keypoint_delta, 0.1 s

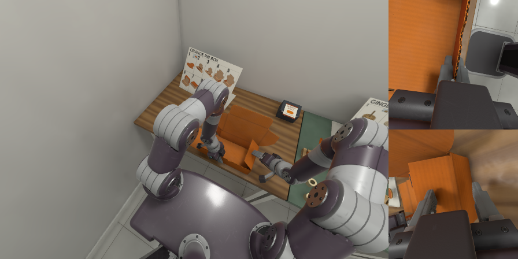R 340 730 293, -17 76 62, 75 51 -43, 64. L 151 807 307, 39 90 -19, -48 2 -88, 7. Base. Camera 836, 0 84 54, 100 0 0

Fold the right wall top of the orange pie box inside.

R490509506494497502500503500 L501501500503500505496500493 B500500500
